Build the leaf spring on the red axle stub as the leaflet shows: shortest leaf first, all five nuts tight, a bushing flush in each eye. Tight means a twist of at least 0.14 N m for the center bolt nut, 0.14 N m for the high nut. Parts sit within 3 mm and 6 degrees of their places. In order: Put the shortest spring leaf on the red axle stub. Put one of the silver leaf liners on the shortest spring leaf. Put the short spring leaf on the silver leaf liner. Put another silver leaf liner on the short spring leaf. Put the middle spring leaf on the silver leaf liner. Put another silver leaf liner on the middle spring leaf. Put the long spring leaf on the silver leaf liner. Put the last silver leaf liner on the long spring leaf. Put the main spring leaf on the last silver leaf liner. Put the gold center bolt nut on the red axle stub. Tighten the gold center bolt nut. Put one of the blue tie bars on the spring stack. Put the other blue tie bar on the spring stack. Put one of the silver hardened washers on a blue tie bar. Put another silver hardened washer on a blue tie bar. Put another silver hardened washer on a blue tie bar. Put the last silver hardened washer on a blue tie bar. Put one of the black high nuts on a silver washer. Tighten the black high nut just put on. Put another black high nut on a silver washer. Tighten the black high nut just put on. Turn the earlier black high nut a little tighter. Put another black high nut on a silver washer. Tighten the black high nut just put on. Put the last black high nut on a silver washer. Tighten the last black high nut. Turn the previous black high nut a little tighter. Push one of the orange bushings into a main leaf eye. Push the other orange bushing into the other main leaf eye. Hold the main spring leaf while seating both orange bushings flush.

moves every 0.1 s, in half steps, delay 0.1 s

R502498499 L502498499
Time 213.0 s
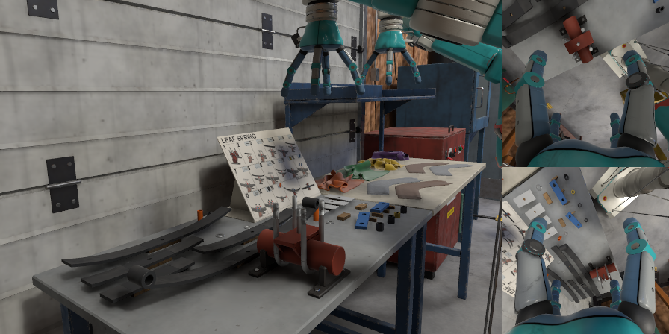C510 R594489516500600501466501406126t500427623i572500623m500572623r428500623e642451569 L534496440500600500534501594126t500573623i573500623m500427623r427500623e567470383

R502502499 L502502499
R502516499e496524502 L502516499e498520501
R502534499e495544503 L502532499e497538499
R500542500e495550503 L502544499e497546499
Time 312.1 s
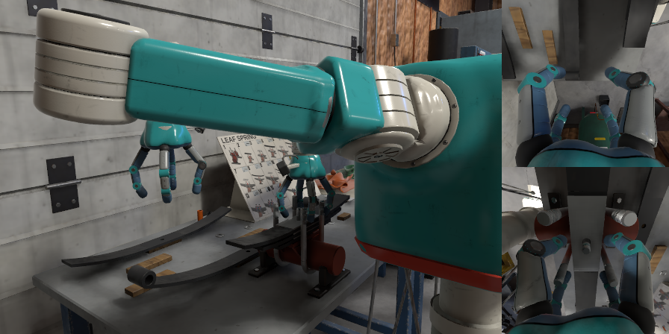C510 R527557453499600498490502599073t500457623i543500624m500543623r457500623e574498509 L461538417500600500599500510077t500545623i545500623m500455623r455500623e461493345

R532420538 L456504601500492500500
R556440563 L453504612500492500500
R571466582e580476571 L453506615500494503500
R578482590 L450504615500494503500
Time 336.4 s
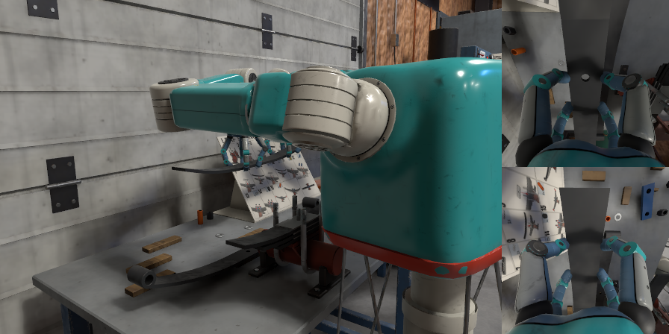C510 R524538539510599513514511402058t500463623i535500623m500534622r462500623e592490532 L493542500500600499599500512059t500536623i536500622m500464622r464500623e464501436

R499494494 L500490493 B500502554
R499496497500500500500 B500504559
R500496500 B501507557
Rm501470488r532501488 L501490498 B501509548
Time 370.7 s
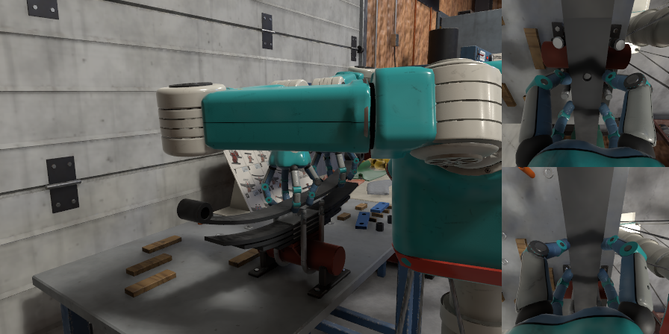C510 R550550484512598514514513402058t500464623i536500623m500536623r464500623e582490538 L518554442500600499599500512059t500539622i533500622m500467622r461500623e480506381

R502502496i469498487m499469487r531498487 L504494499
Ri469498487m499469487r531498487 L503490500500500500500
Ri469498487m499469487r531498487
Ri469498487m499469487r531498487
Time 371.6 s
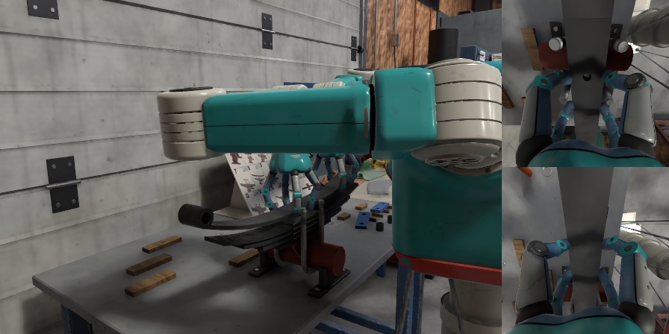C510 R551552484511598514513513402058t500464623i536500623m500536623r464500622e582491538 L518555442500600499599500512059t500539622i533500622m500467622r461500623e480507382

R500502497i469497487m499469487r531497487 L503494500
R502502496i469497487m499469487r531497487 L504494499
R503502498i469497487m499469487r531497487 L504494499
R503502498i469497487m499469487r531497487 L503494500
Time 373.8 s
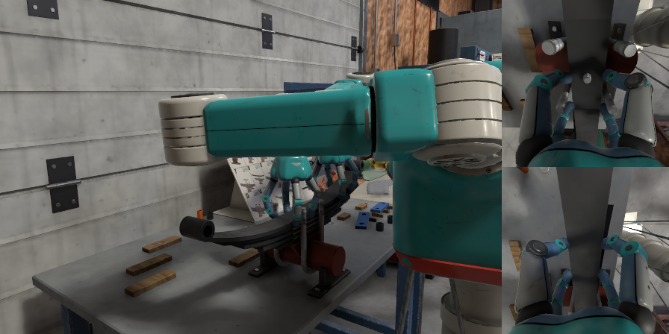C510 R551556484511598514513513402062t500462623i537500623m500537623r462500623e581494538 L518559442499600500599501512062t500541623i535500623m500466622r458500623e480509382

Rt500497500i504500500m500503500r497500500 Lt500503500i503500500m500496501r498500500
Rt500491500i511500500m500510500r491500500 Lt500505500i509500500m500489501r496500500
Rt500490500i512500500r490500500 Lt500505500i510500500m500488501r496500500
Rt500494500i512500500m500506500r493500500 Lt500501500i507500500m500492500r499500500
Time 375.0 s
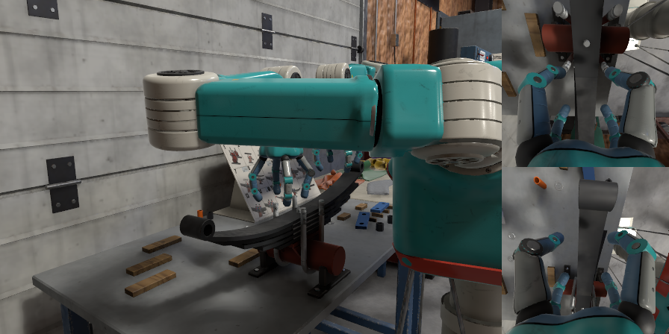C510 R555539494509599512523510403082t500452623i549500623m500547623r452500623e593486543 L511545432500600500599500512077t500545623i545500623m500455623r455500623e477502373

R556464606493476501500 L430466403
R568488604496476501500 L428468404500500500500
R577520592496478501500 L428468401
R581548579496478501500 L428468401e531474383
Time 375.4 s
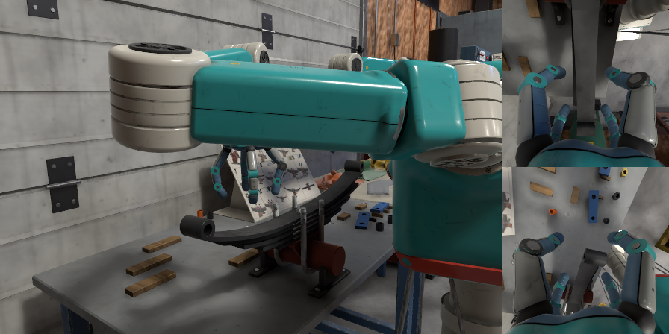C510 R568533517507599508540505408082t500452623i549500623m500547623r452500623e623484550 L495538411500600500599500512077t500545623i545500623m500455623r455500623e477498345

R581568566497476502500 L427468402
R578580556497476502500 L428468404500500500500
R580584547497478502500 L437472415
R583584539495478504500 L448476429
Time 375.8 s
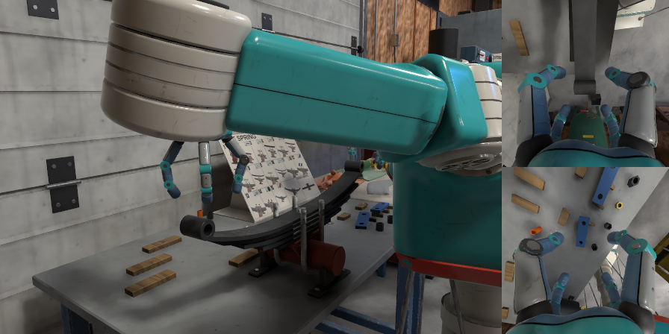C510 R588553532504600505556502417082t500452623i549500623m500547623r452500623e656485544 L478531387501600500599499512077t500545623i545500623m500455623r455500623e487492317

R587586534495478504500 L464482450
R584584531497478502500 L480488470
R576574527497480502500 L490494487
R563560522497484502500
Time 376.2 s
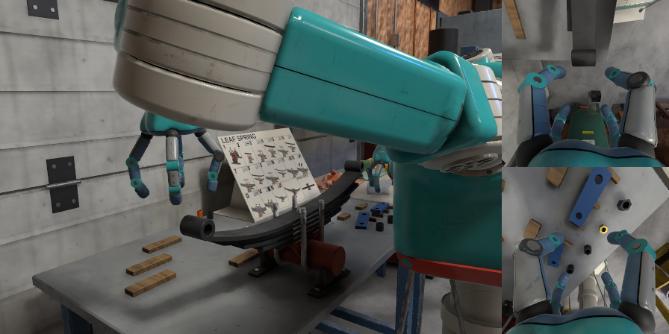C510 R604570538501600502568500427082t500452623i549500623m500547623r452500623e666482538 L472529380501600500599499512077t500545623i545500623m500455623r455500623e491491312

R545542516498488501500 L500496500
R529524508498492501500
R512510503
R504500502
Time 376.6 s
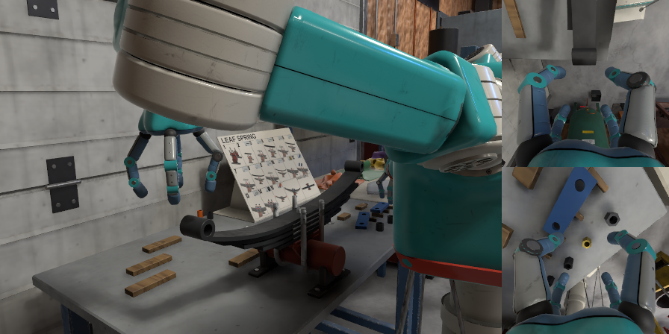C510 R613579542500600500574500432082t500452623i549500623m500547623r452500623e669480535 L472529380500600500599500512077t500545623i545500623m500455623r455500623e491490312

hold
hold
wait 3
R502500499500486500500t500508500i491500500m500491500r509500500
R502508499500472500500t500512500i487500500m500488500r512500500
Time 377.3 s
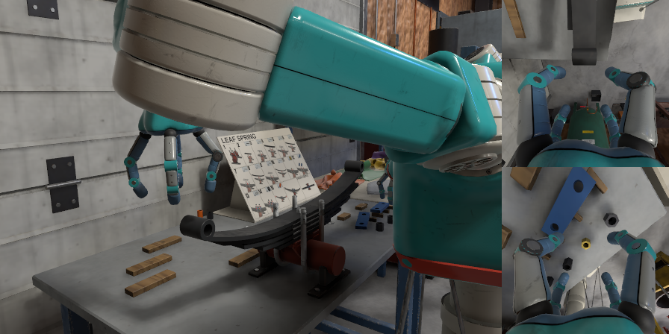C510 R613579542500600500573500432082t500452623i549500623m500547623r452500623e669480535 L472529380500600500599500512077t500545623i545500623m500455623r455500623e491490312

R504520499500466500500t500512500i488500500m500488500r512500500
R506530501500468500500t500512500i488500500m500488500r512500500
R503536500500480500500t500512500i488500500m500488500r512500500
R500534500t500512500i489500500m500488500r512500500
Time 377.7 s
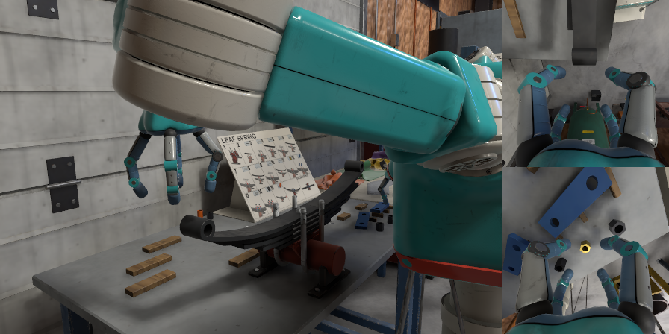C510 R613583542500600500587500451056t500466623i535500623m500535623r465500623e668482537 L472529380500600500599500512077t500545623i545500623m500455623r455500623e491490312

R502526499t500505500i490500500m500495500r505500500
R502516499t500504500i496500500m500495500r505500500
R500506500t500501500i499500500m500498500r502500500
R500500500t500507498i493500497m500490497r510500497
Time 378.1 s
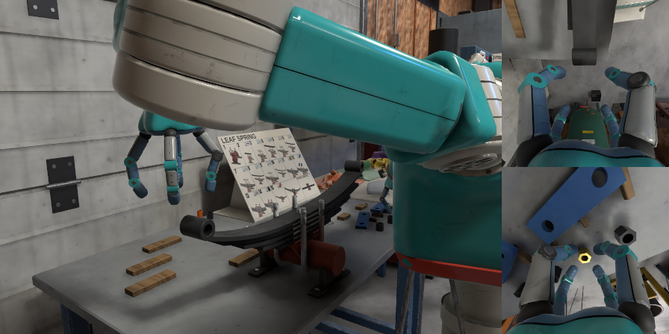C510 R613590542500600500588500453036t500476623i524500623m500525623r474500623e665486540 L472529380500600500599500512077t500545623i545500623m500455623r455500623e491490312

Rt500501500i498500500m500498500r502500500
Rt500505498i492500497m500492497r508500497
Rt500502501i500500501m500499501r501500501
Rt500503501i498500501m500497501r502500501
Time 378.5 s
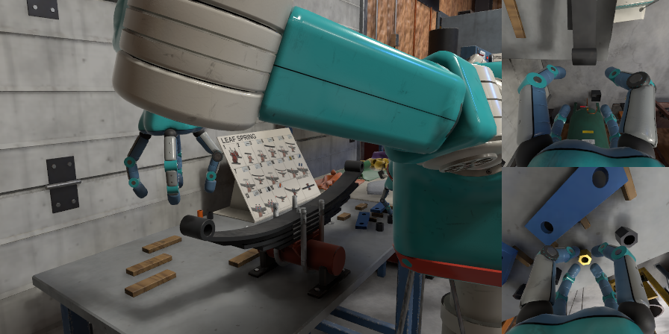C510 R613590542500600500588500453026t500480622i520500622m500519622r480500622e665486540 L472529380500600500599500512077t500545623i545500623m500455623r455500623e491490312

Rt500502501i499500502r501500502
Rt500504500i497500501m500496501r503500501
Rt500505500i496500500m500495500r505500500
Rt500505500i495500500m500495500r505500500
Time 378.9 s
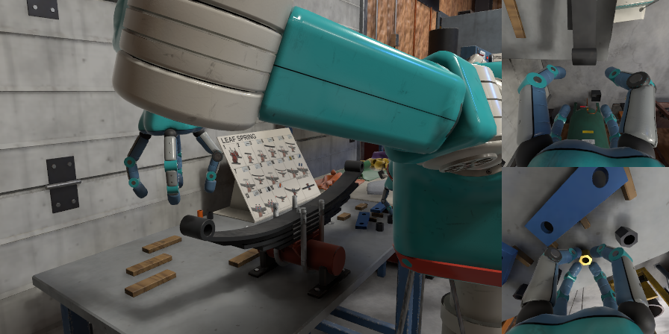C510 R613590542500600500588500453020t500484623i518500623m500517623r482500623e665486540 L472529380500600500599500512077t500545623i545500623m500455623r455500623e491490312

Rt500499500i495500500m500499500r506500500
Rt500499499i500500499r505500500
Ri500500499m500499499r506500500
Rt500505498i494500497m500493497r505500497
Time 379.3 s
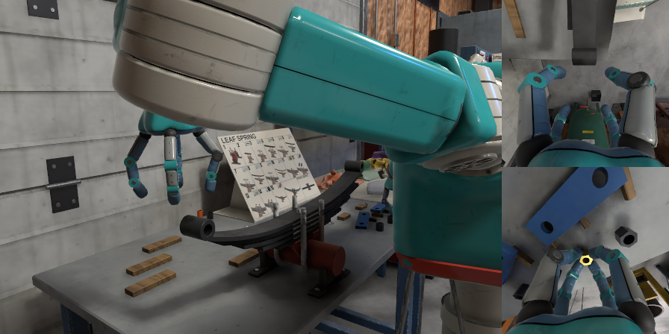C510 R613590542500600500588500453018t500484623i516500624m500515624r487500624e665486540 L472529380500600500599500512077t500545623i545500623m500455623r455500623e491490312

Rt500508497i488500495m500488494r509500494
Rm500489495
hold
R502494499r507500497
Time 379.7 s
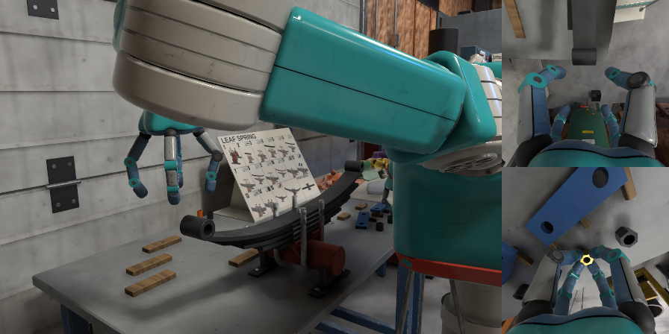C510 R613590542500600500588500453013t500487622i516500623m500513623r490500622e665486540 L472529380500600500599500512077t500545623i545500623m500455623r455500623e491490312

R499474498500496500500i488500495
R489448496500484500500
R461430485500452500500
R435422475500422500500
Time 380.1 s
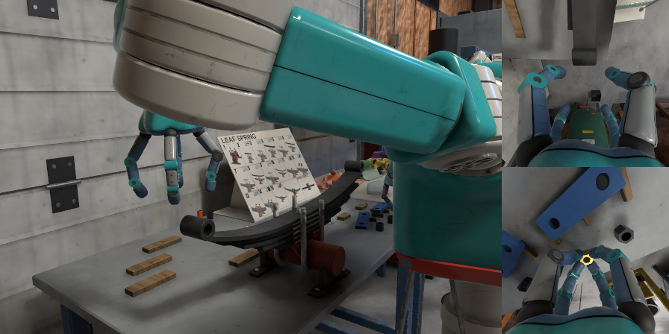C510 R611583541500600500593500463013t500487623i516500623m500513623r490500623e666483538 L472529380500600500599500512077t500545623i545500623m500455623r455500623e491490312

R421418470500406500500
R418418470500402500500
R418416470500400500500t500507497i486500494m500489495r508500496
R420416468500402500500t500508496i484500492m500488494r509500495e445506530
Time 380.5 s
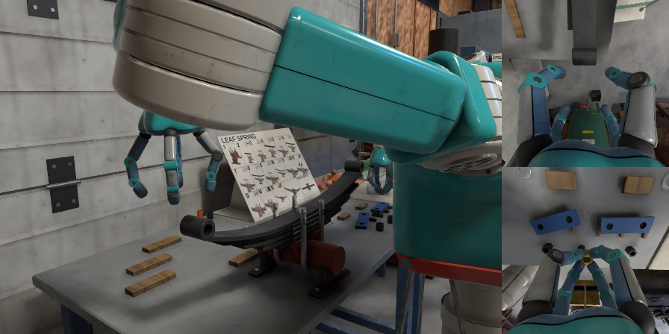C510 R596568535500600501597500524013t500487623i516500624m500513623r490500623e662485541 L472529380500600500599500512077t500545623i545500623m500455623r455500623e491490312

R419416467498400501500t500509496m500487494e432504530
R415414465500396500500t500507497i486500493m500489495r508500496e420506531
R418420460500398500500t500506497i487500494m500491496r506500497e410506527
R419428454500400500500t500507496i486500493m500489494r507500496e403504522
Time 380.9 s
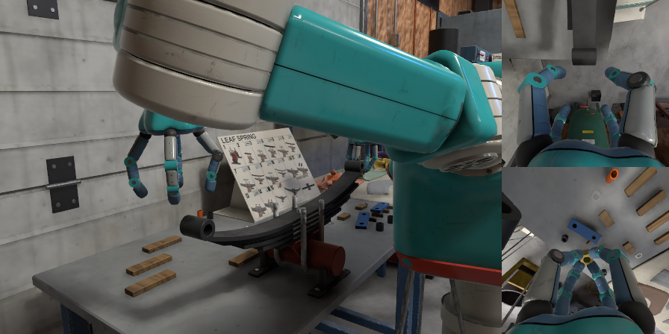C510 R576548527500600501545499589012t500487623i516500624m500513623r490500623e642487549 L472529380500600500599500512077t500545623i545500623m500455623r455500623e491490312

R419444441500402500500t500508496i484500492m500488494r508500496e390504515
R419460428498402501500t500507497i486500493m500489495r507500497e380506505
R418480424498400501500t500506498i487500494m500491496r505500498e379512497
R419498418500400500500t500506497e373518487
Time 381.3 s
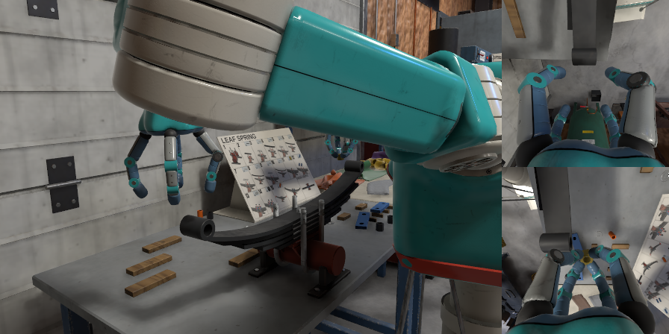C510 R560537515500600500480500598012t500487623i516500624m500513623r490500623e623487551 L472529380500600500599500512077t500545623i545500623m500455623r455500623e491490312

R423506413500402500500e375520476
R426510411498402501500e381522463
R435512403500400503500e389520455
R446514398500400503500e397516446
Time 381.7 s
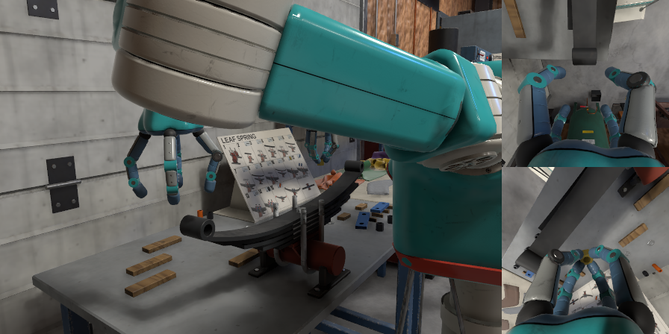C510 R541539494501600500413500549013t500487623i516500624m500513623r490500623e589493543 L472529380500600500599500512077t500545623i545500623m500455623r455500623e491490312

R452514393498400501500 Le502496499
R458512391498402501500
R463512390500402503500
R465514393501404502500
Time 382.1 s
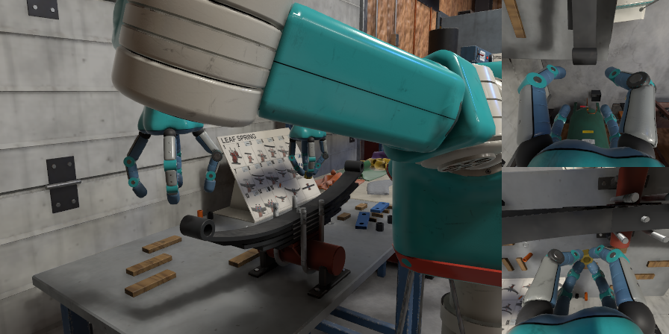C510 R531542473500600500401500484013t500487623i516500624m500513623r490500623e573495532 L472529380500600500599500512077t500545623i545500623m500455623r455500623e491490312

R468512406500416503500
R474508424498432501500
R484504449498454501500
R491502469500472500500
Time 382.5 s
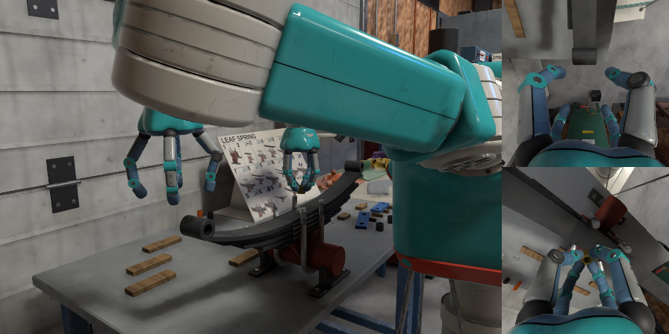C510 R524546452500600500430500428013t500487623i516500624m500513623r490500623e560498515 L472529380500600500599500512077t500545623i545500623m500455623r455500623e491490312

R496498485500486500500
hold
hold
hold
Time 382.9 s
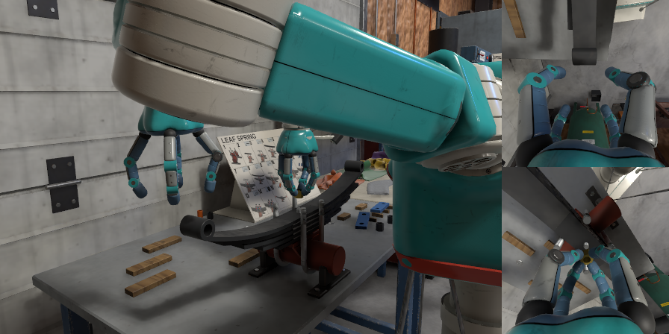C510 R523547448500600500441500419013t500487623i516500624m500513623r490500623e557498511 L472529380500600500599500512077t500545623i545500623m500455623r455500623e491490312

hold
hold
hold
R503510498501500502500
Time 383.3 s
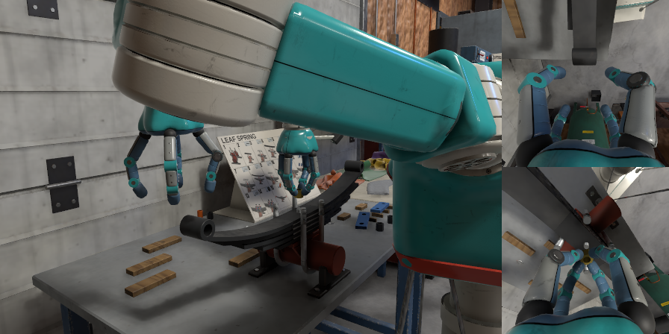C510 R523547448500600500441500420013t500487623i516500624m500513623r490500623e557498512 L472529380500600500599500512077t500545623i545500623m500455623r455500623e491490312

R503524498503500500500
R503522498
R502512499
R502504499
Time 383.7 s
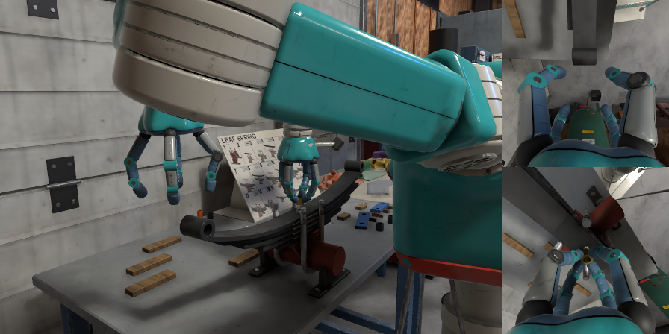C510 R523551448500600501441501420013t500487623i516500624m500513623r490500623e557500511 L472529380500600500599500512077t500545623i545500623m500455623r455500623e491490312

R502500499
hold
hold
hold
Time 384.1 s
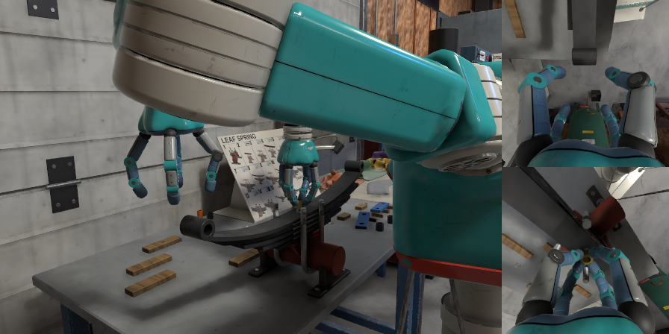C510 R523552448500600501441501420013t500487623i516500624m500513623r490500623e557501511 L472529380500600500599500512077t500545623i545500623m500455623r455500623e491490312

R502498499
R502500499
R500502500
R497500500
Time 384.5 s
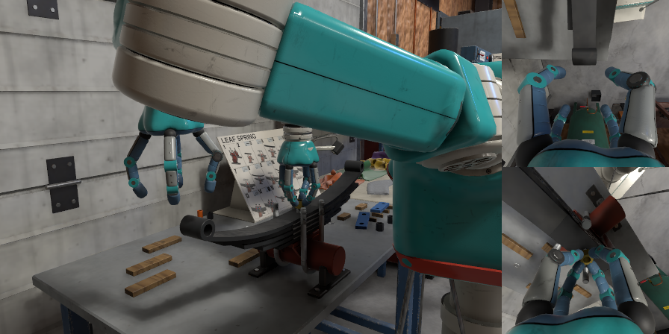C510 R523552448500600501441501420013t500487623i516500624m500513623r490500623e557501511 L472529380500600500599500512077t500545623i545500623m500455623r455500623e491490312

R499500498
hold
R502502499
R502504499
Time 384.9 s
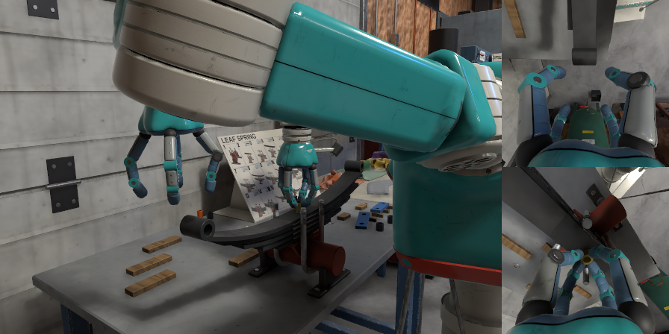C510 R522553448500600501441501420013t500487623i516500624m500513623r490500623e557502511 L472529380500600500599500512077t500545623i545500623m500455623r455500623e491490312

R502496499t500508496i485500492m500490495r506500496
Rr507500496
Rm500489494
hold
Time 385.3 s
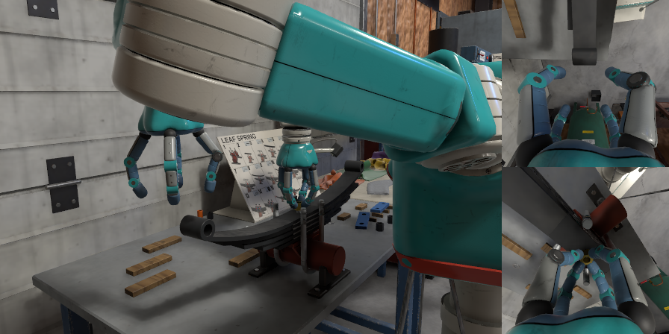C510 R522553448500600501441501420012t500487623i516500623m500513623r490500623e557502511 L472529380500600500599500512077t500545623i545500623m500455623r455500623e491490312

hold
hold
R502498499500524500500t500507497i487500494m500491496r505500498
R502498499500550500500t500510494i482500490m500487493r509500495
R503496500501578502500t500513493i478500487m500482490r514500492
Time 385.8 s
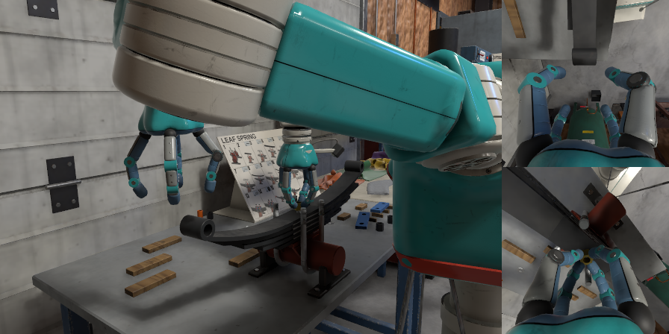C510 R522553448500600501431501428013t500487623i516500623m500513623r490500623e557502511 L472529380500600500599500512077t500545623i545500623m500455623r455500623e491490312

R504496499501602502500t500515491i475500485m500480488r517500490
R504496499500612500500t500513493i477500487m500482490r514500493
R504496499500614500500r513500493
R505496496501614502500t500515492i475500485m500480488r515500491
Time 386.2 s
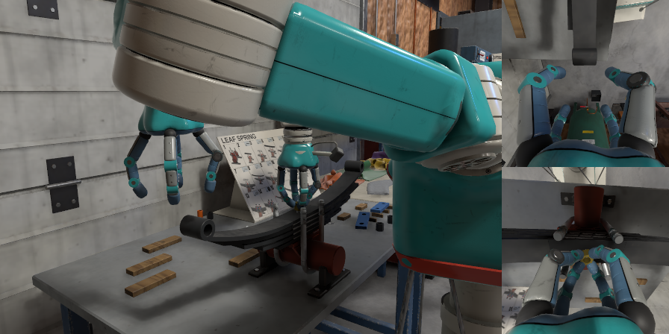C510 R523554448500600501400501496011t500488622i516500623m500512623r491500623e557501512 L472529380500600500599500512077t500545623i545500623m500455623r455500623e491490312

R505496496501614502500t500516491i473500483m500478486r518500489
R504496495498614501500t500517490i472500482m500476485r519500488
R504496495498612501500r518500488
R502496493500612500500
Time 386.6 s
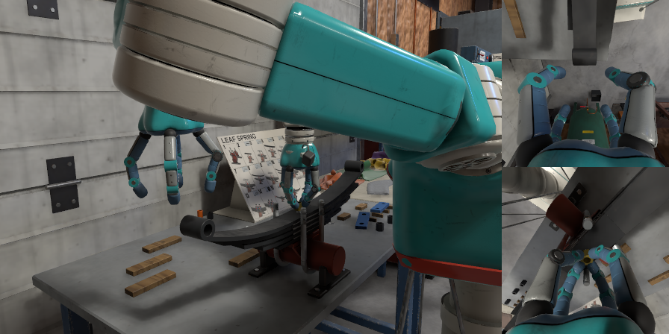C510 R524554448500600501432499574011t500488622i516500623m500512623r491500623e557500512 L472529380500600500599500512077t500545623i545500623m500455623r455500623e491490312

R501496494500614500500
R501496494500614500500
R501496494500614500500
R498496494500614500500
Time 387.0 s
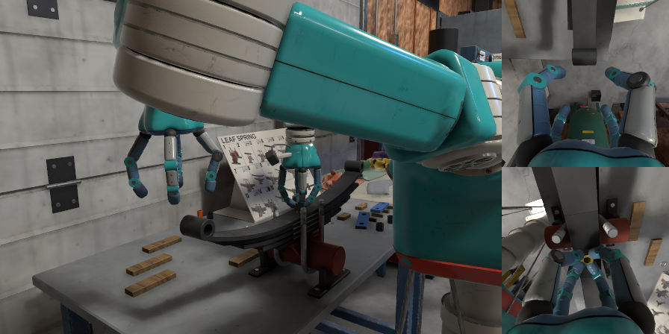C510 R524554447500600501512499599011t500488622i516500623m500512623r491500622e557499511 L472529380500600500599500512077t500545623i545500623m500455623r455500623e491490312

R498496494501614502500r517501490
R498496494501614502500
R498496497500614500500
R498496497500614500500
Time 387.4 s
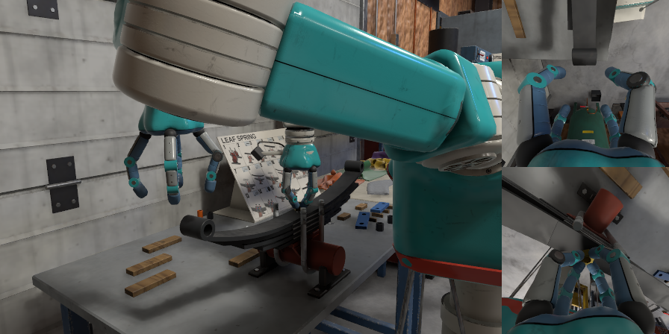C510 R523554447500600501589499545011t500488622i516500623m500512623r491500622e557498510 L472529380500600500599500512077t500545623i545500623m500455623r455500623e491490312

R498496497501614502500
R496496498501614502500
R497494500498614501500i471501481r516501490
R497494500498614501500
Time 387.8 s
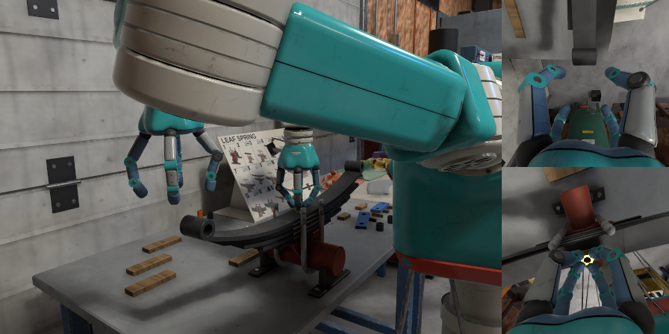C510 R523554447500600502596500472010t500488622i516500623m500512623r491500622e557497510 L472529380500600500599500512077t500545623i545500623m500455623r455500623e491490312

R498496501500614500500
R498494501500614500500
R500494500501614502500
R501494502501614502500t500515491i473501483m501479487r513501492
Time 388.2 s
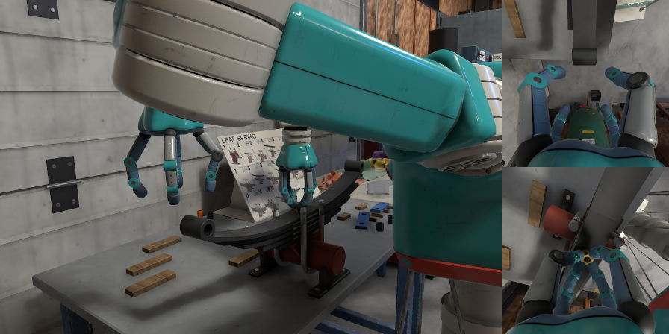C510 R522554447500600501540501408010t500488622i516500623m500512623r491500622e557495510 L472529380500600500599500512077t500545623i545500623m500455623r455500623e491490312

R501494502500604500500t500517489i471501480m501477485r516501490
R502494499500566500500i471501480m501477485r516501490
R502494499500524500500i471501480m501477485r516501490
Ri471501480m501477485r515501490
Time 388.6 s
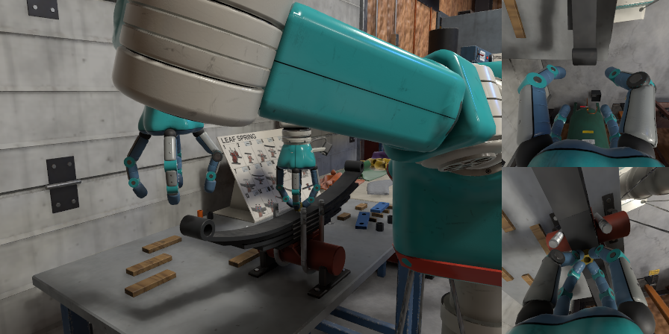C510 R522554448500600502480502402010t500488622i516500623m500512623r491500622e557493510 L472529380500600500599500512077t500545623i545500623m500455623r455500623e491490312

Ri471501480m501477485r515501491
Ri471501480m501477485r515501491
R500492497i471501480m501477485r515501491
R500490497i471501480m501477485r515501491
Ri471501480m501477485r515501491
Ri471501480m501477485r515501491
Ri471501480m501477485r515501491
Ri471501480m501477485r515501491
Ri471501479m501477485r515501491
Ri471501479m502477485r514501491
R502496499i471501479m502477485r514501491
Ri471501479m502477485r515501491
R502496499i471501480m502477485r515501492
Ri471501480m502477485r515502492 L502498499
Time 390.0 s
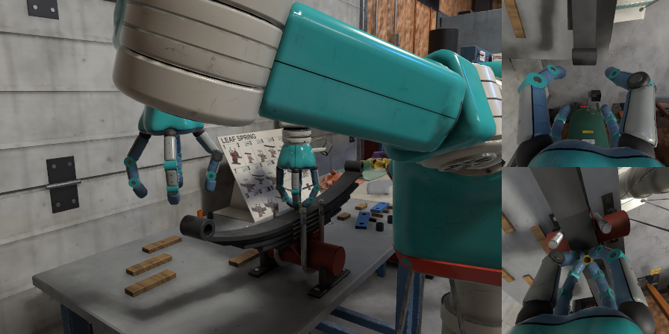C510 R522554448500600501480501402010t500488622i516500623m500512623r491500623e557493510 L472529380500600500599500512077t500545623i545500623m500455623r455500623e491490312

R502498499i471501480m502477485r515502492
Ri471501480m502477485r515502491
Ri471501479m502477485r515502491
Ri471502479m502477485r515502491
Ri472502481m502478486r514502492
R502494499500496500500t500508495i485501492m501489494r507501496
R502490499500490500500t500499500i500500501m500500501r499500500
R503490498500478500500t500498500i501500500m500501500r499500500
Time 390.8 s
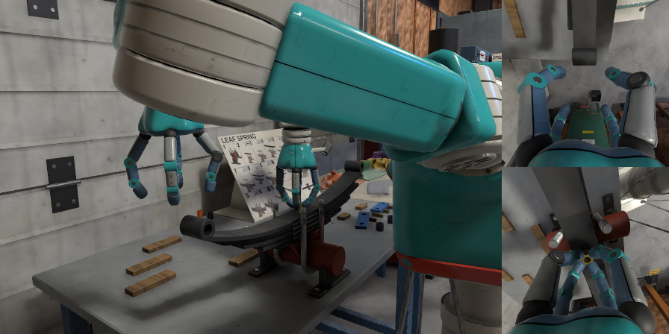C510 R522554448500600501482501402012t500487622i516500623m500513623r491500623e557493510 L472529380500600500599500512077t500545623i545500623m500455623r455500623e491490312

R503492498500460500500t500498500i502500500m500502500r498500500
R506496498500432500500t500497500i503500499m500503499r497500500
R507498499500406500500t500495500i505500499m500506499r491500499
R504498499500392500500i503500499r490500499
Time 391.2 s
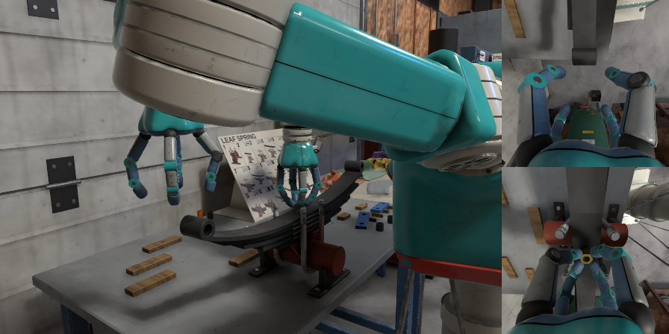C510 R523553448500600501533501405020t500483623i520500623m500517623r485500623e557494511 L472529380500600500599500512077t500545623i545500623m500455623r455500623e491490312

R502496499500388500500i501500500m500504500r491500499
R502498499500386500500i499500500r497500500
R503498500500386500500
R503498500500386500500
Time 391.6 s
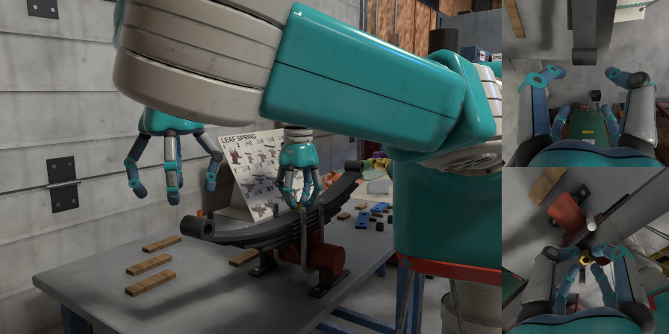C510 R523553448500600501593500464027t500480623i521500623m500520623r478500623e557496511 L472529380500600500599500512077t500545623i545500623m500455623r455500623e491490312

R502498499500388500500
R502498499500388500500
R500498500500386500500
R502498499500386500500
